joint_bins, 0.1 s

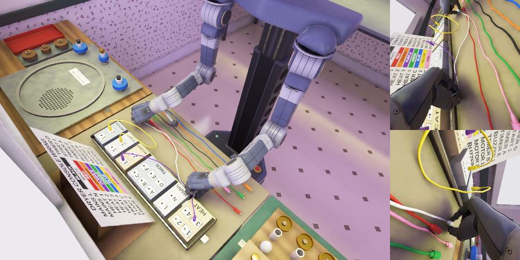R joints -4 8 -11 92 -44 -76 11, 486 -262 15, -8 -62 -78, 99 -12 0, 6, tips 14 29 125, 16 58 127, 6 44 66, -9 41 59, -21 41 54. L joints 17 25 -10 78 38 -81 -81, 547 180 16, 24 9 -97, -33 94 0, 4, tips 15 -33 124, 16 -59 126, 6 -44 74, -10 -40 66, -21 -39 60. Torso joints 575. Base. Camera 883 437 920, -47 -41 -78, -71 70 7

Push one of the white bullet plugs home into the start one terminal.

128 128 128 128 128 127 128 35 129 130 128 129 126 129 128 128 129 128 128 128 128 128 128 128 128 128 128 128 128 128 0 128 126 129 128 130 128 128 128 128 128 128 128 128 128 128 128 128 128 128
